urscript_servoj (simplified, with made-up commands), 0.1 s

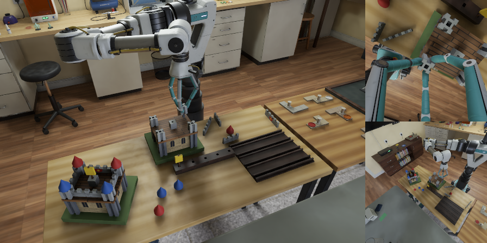R joints 108 73 -95 127 -83 94 -25, 356 -259 147, 0 0 -100, -18 -98 0, 23, tips 0 -14 197, 18 9 199, -18 9 199. Torso joints 276. Base. Camera 1082 -665 720, -69 38 -61, 51 86 -4
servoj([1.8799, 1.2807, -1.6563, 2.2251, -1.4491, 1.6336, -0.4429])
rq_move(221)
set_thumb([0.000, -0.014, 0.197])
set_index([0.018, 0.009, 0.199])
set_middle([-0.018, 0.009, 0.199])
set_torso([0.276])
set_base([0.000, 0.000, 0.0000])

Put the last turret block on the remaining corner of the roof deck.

servoj([1.8781, 1.2467, -1.6631, 2.2245, -1.4640, 1.6538, -0.4118])
rq_move(242)
set_thumb([0.000, -0.007, 0.195])
set_index([0.004, 0.002, 0.194])
set_middle([-0.003, 0.003, 0.194])
